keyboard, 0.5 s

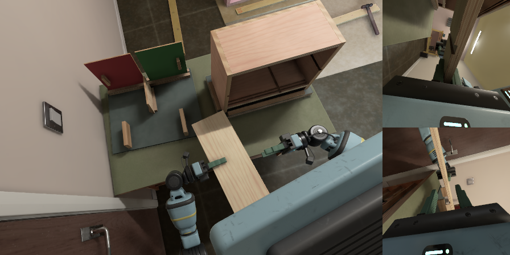R 215 882 187, -95 0 -31, 0 -100 0, 44. L 45 887 158, 94 -2 35, -2 -100 1, 12. Base. Camera 1024, -9 94 32, 100 9 0

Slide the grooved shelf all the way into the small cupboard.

R> a4 L> d27 r3 s7 e8 x11
